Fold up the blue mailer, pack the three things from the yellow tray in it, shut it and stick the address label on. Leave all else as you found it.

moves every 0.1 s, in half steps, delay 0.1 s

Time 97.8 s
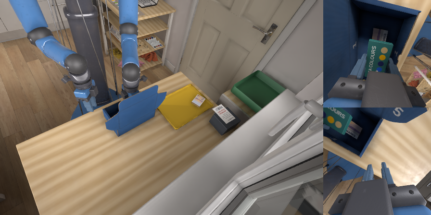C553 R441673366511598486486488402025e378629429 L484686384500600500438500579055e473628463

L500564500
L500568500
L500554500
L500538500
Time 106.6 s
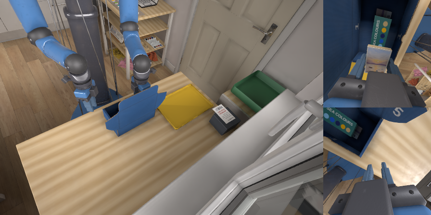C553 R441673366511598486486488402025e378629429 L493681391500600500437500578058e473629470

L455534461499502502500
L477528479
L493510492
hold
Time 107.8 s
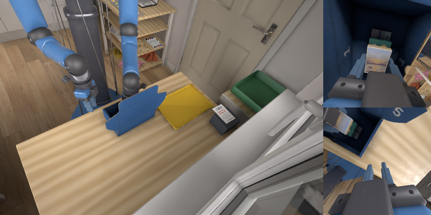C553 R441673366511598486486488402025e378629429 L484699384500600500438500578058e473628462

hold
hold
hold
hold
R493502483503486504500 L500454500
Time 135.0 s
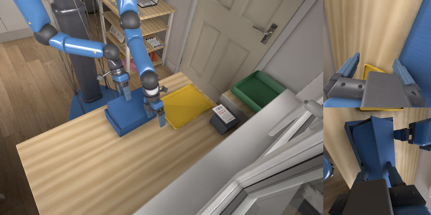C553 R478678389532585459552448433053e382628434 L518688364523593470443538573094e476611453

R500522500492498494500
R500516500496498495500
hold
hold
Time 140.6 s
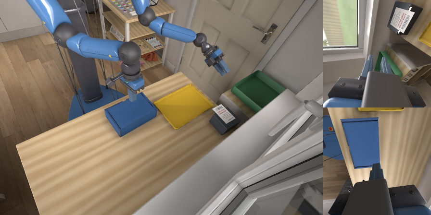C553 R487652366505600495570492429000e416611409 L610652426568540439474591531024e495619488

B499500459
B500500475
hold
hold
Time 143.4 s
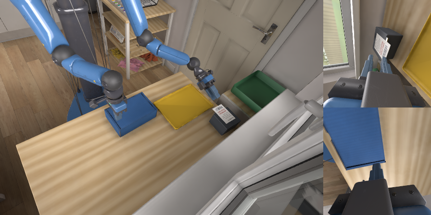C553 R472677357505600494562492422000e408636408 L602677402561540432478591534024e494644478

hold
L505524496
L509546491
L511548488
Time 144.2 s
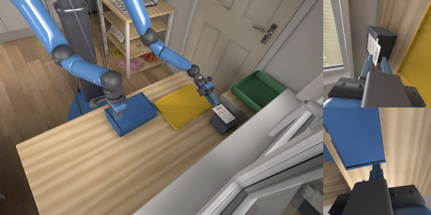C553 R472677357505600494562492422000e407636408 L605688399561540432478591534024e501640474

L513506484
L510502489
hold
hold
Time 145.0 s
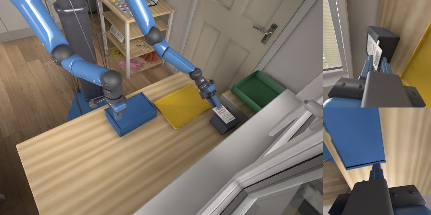C553 R472677358505600494562492422000e407636408 L608689395561540432478591534020e506636470

hold
hold
hold
hold
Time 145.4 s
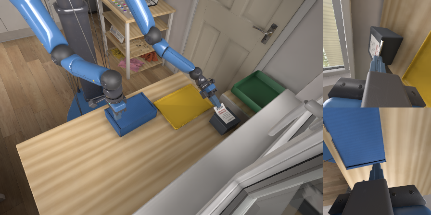C553 R472677358505600494562492422000e407636408 L608687395562539432479592533001e506636470

hold
hold
L495502509
L490490515
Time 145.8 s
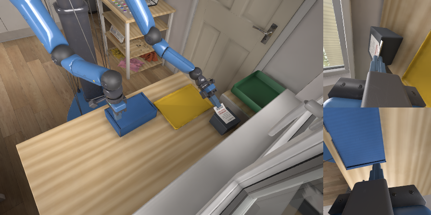C553 R472677358505600494562492422000e407636408 L608687395562538431479592532001e506636470

L487474520
L492454516
L495442509
L493440501
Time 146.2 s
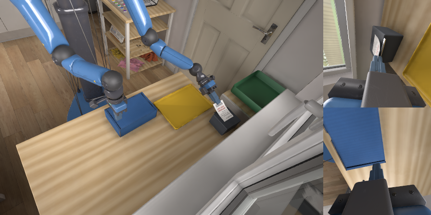C553 R472677358505600494562493422000e407636408 L606681398561540432478591534000e500640474

L475450496
L452462493
L429480492500498500500
L416494492
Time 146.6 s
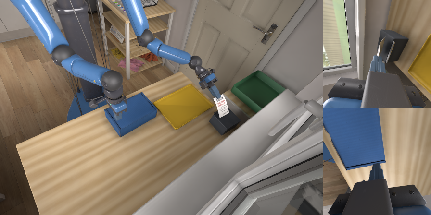C553 R472677357505600494562493422000e407636408 L600670398561541432477591535000e494644476

L412500492498498499500
L413500490
L413502488500498500500
L413502488
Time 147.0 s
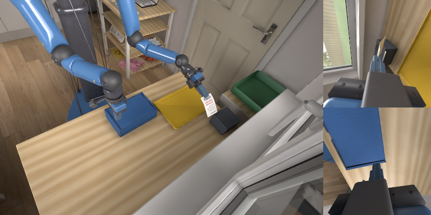C553 R472677358505600494562492422000e407636408 L581670396563540433477591534000e479650481

L413502490
L413500490498498499500
L413500490
L413502490
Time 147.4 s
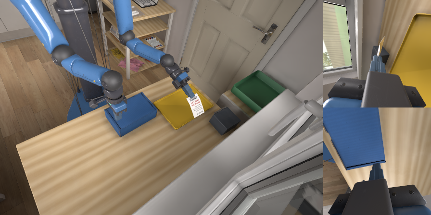C553 R472677357505600494562493422000e407636408 L562670394564540434477591533000e466653487

L414502491500498500500
L415502489
L413502488
L413500490499498502500
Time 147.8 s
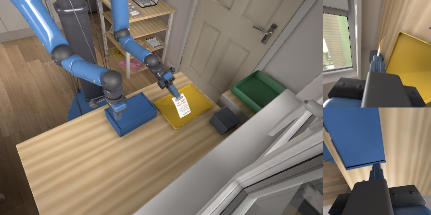C553 R472677357505600494562493422000e407636408 L540670391565540435476591533000e457654497

L413500490
L414502491
L414502491500498500500
L413502490
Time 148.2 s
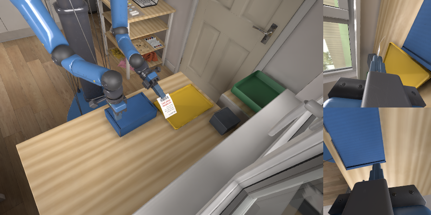C553 R472677358505600494562492422000e407636408 L520671389566540436475591532000e456654502

L413502490
L414502491500498500500
L414502491
L413500488
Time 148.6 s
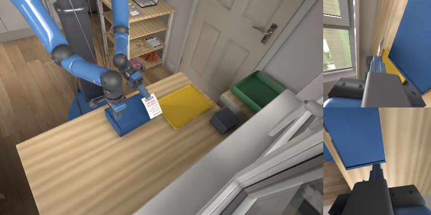C553 R472677358505600494562492422000e407636408 L503671388567540437475591532000e457654504

L413502488
L419502491502498501500
L451502494
L484500496
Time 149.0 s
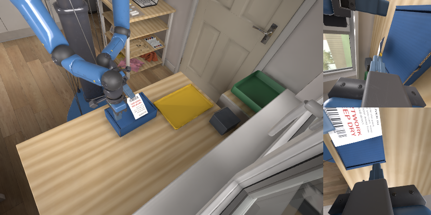C553 R472677358505600494562492422000e407636408 L484671385568540438475591532000e459654500

hold
L502500501
hold
hold
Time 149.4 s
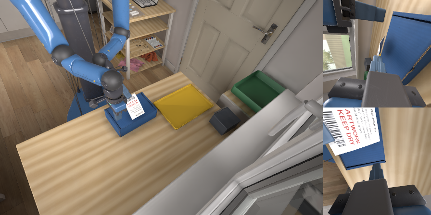C553 R472677357505600494562492422000e407636408 L482671385568540438475591532000e459654499

L500512500
L499524502
L494528506
R505502503 L493526510
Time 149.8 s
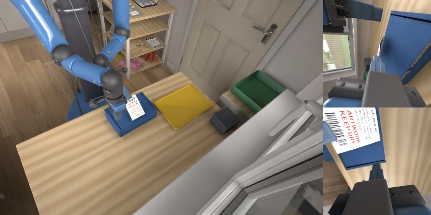C553 R472677357505600494562492422000e407636408 L482675385568540438475591532000e459654500

R534514520 L493526510
R566526537 L493526510
R579532547 L494526508
R576534545 L495526509
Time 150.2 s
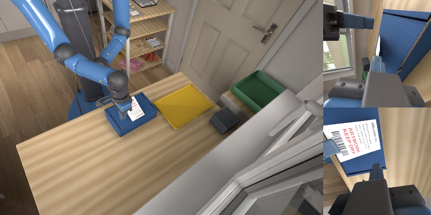C553 R479680362505600494562493422000e412634409 L480680387568540438475591532000e459654501

R547534527 L494526506
R514534507 L495524504
R498526499 L495514502
R498514499
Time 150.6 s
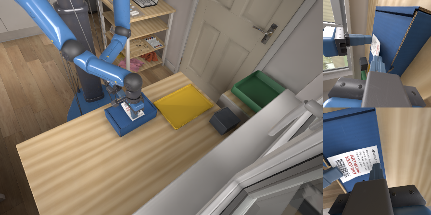C553 R490688368504600494562493422000e418630411 L480686389568540438475591532000e459654502

R500508500 L497500501
hold
hold
hold
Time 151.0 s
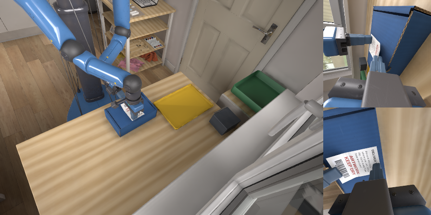C553 R490689368505600494562493422000e418630411 L479687389568541439474591532000e459654502

L498496499498500499510
L500496500498500499509
hold
hold
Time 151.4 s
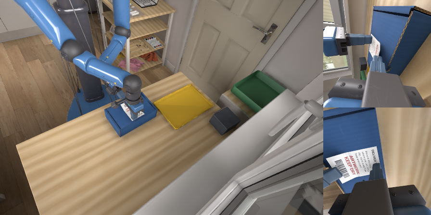C553 R490689368505600494562493422000e418630411 L479687389568540438474591532000e459654502

hold
hold
hold
hold
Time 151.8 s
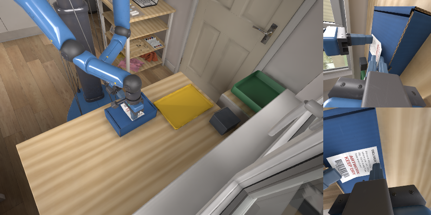C553 R490689368505600494562492422000e418630411 L479686389568540438475591531009e459654502

L494498506499504502500
L485496519498510504500
L476496528498516508500
L468498531499520511500
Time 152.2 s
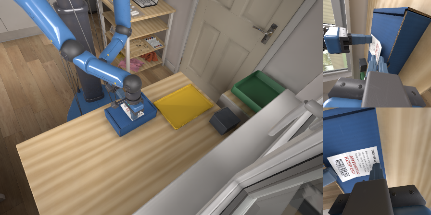C553 R490689368505600494562492422000e418630411 L476686393562541433474591532009e461653508

L464506526501520514500
L464516517504522518500
L473530508505522521500
L490546502506518519500
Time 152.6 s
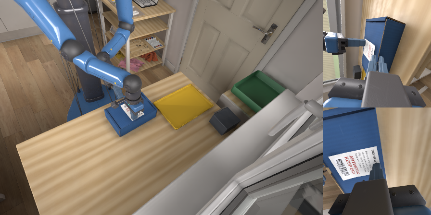C553 R490689368505600494562492422000e418630411 L469688397547549426469587538009e464651515

L502550496504514514500
L506542492503510508500
R494508508 L506528492502506505500
R482508522
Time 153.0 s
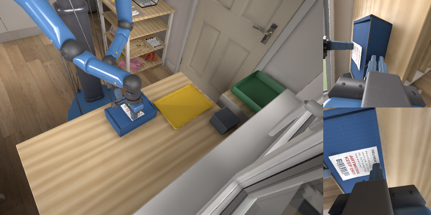C553 R490689368505600494562492422000e417631411 L469698396534554424465583544009e461651518

R470508536 L500504500
R467508541
R467508541
R468508540
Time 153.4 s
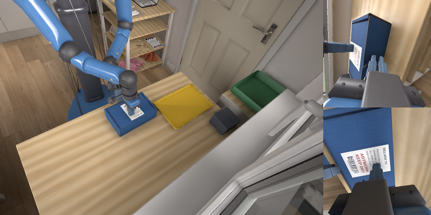C553 R485690374505600493562491422000e412636415 L469698396534555424465583544009e461651518

R468508540
R467508541
R465508540
R466508539
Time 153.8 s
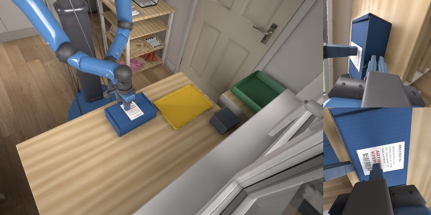C553 R479690382506600493562491422000e405642421 L469699396534555424465583544009e461651518

R489500521
R530486491
R564478464
R578484451
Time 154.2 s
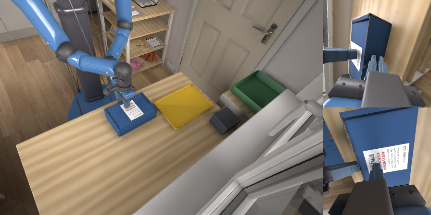C553 R481688383505600494562492422000e405642422 L469698396534555424465583544009e461651518

R578498451
R572508454
R553512464 L500500500
R525512482
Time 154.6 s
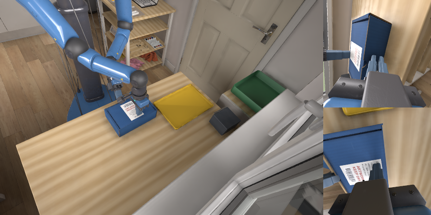C553 R497689373504600494562493422000e421628413 L469699396534555424465583544009e461651518

R505508496
hold
R492506507
R481508524
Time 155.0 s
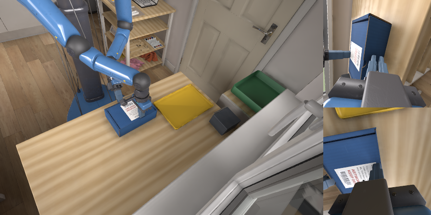C553 R499689372505600494562492422000e425624411 L469698396534555424465583544009e461651518

R469508538
R462508546
R462508546
R464508542
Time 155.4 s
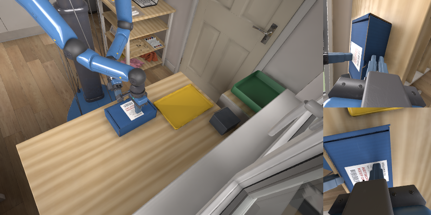C553 R493690379505600493562492422000e419632416 L469698396534555424465583544009e461651518

R465508540
R464508542
R465508545
R463508544
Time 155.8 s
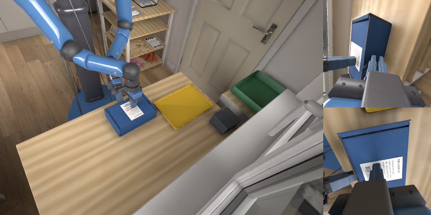C553 R487690387506600493562491422000e411639421 L469698396534555424465583544009e461651518

R469508538
R482506522
hold
hold
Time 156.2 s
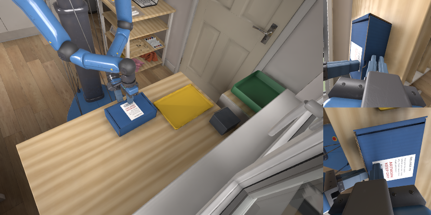C553 R482690393505600493562491422000e405643425 L469698396534555424465583544009e461651518

hold
R493470492500500500510 L517490527506496501505
R486438479496500498512 L536476553512494502512
R469438461490500493500 L544460555516492504500
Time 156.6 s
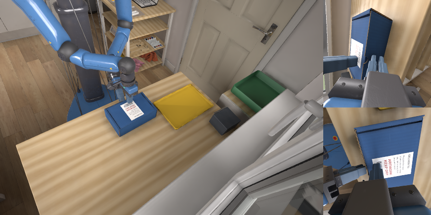C553 R481686391506600493562491422000e405643425 L472697400535557426464581546010e461650520

R448458448486500488521 L546448545520488504513
R440468439482500486500 L547442539523488503500
R439470436482500486513 L547442536523488503510
R441470437481500488500 L548444537522488505500
